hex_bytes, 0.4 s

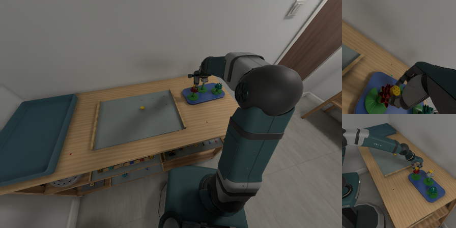R 164 492 612, 0 100 0, -1 0 100, 14, tips 14 26 125, 16 68 125, 7 44 71. Camera 615, 0 80 61, 100 0 0

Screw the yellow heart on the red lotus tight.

7FC800800800800802FFF79C8967F687376F7EF800800800
